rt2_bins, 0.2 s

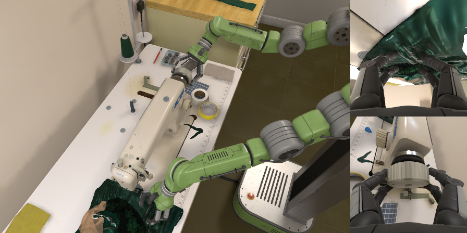R 657 64 175, 26 77 -59, 88 6 46, 81, tips 18 -49 146, 18 48 147, -18 44 147, -18 -45 146. L 524 597 25, 31 42 -85, -80 59 0, 46, tips 19 31 146, 18 -31 146, -18 -31 147, -18 31 147. Camera 324 780 963, 27 -52 -81, -89 -46 0

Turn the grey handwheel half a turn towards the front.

0 127 128 128 130 81 128 121 128 128 128 128 128 128 128 128 128 128 128 128 128 128 128 128 128 128 151 128 128 128 128 128 128 128 128 128 128 128 128
